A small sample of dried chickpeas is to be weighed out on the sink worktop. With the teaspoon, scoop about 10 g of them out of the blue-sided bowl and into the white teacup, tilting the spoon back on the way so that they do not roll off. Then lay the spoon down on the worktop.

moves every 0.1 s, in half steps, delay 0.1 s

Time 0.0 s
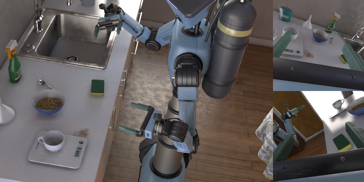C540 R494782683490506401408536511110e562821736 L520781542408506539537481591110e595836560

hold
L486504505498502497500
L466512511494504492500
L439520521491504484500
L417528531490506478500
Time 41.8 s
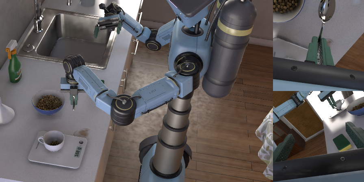C540 R494782683490506401408536511110e562820736 L465812585499600500600501509006e517767533

L503552522520502501500
L502576513518502502500
L502590510517500503500
L503586508513500501500
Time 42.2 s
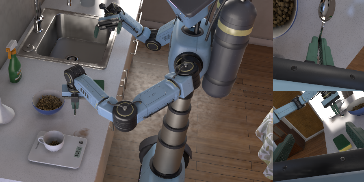C540 R494782683490506401408536511110e562820736 L466823591499599514600499508006e520774531

L501568504508500501500
L500538503
hold
hold
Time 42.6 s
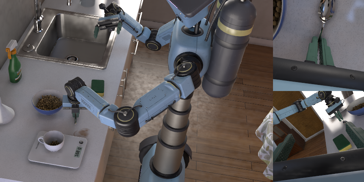C540 R494782683490506401408536511110e562820736 L466838592499598521600500508006e522780530

hold
L500502500502500499500
L500506500
L500510500
L500510500
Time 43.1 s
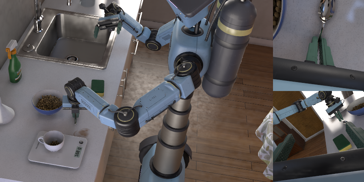C540 R494782683490506401408536511110e562820735 L466838592499598521600499508006e522780530

L500510500
L500510500
L500510500
L500500500
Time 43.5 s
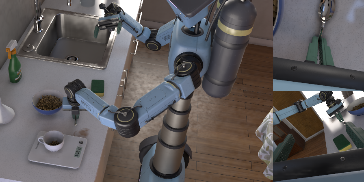C540 R494782683490506401408536511110e562820735 L466840592499598521600499508006e523781531

hold
hold
hold
hold
hold
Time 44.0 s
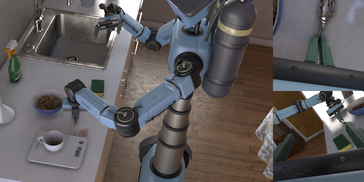C540 R494782683490506401408536511110e562820735 L466840592499598521600499508006e523781531

L500500500500500500522
hold
hold
hold
hold
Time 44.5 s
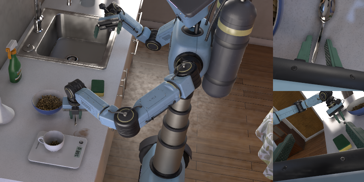C540 R494782683490506401408536511110e562820735 L466840592499598521600499508028e523781531

hold
L503468500500500500508
L504436499500500500521
L507414500
L514412500500500500524
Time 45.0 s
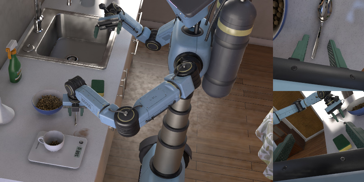C540 R494782683490506401408536511110e562820736 L467833592499598521600500508048e523779530

L526406499
L541406496500500500533
L551408496
L555414495499500498524
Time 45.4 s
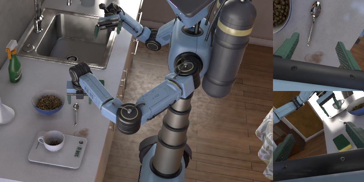C540 R494782683490506401408536511110e562820735 L471816592498598521600500508079e524771526

L550430494
L539450497
L522476500
L507492500
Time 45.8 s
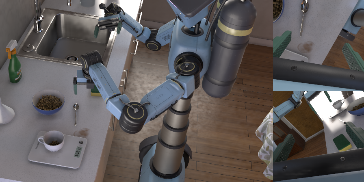C540 R494782683490506401408536511110e562820735 L483799591498598521600500509110e527766522

hold
hold
hold
hold
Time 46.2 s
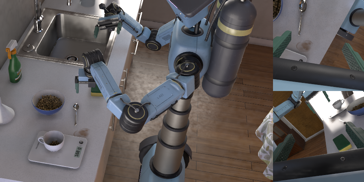C540 R494782683490506401408536511110e562820735 L484798590498598521600500509110e527765521

hold
hold
hold
hold
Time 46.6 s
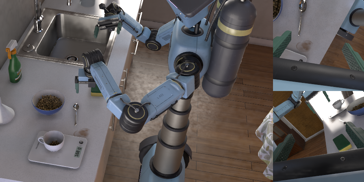C540 R494782683490506401408536511110e562820735 L484798590499598521600500508110e527765521

done
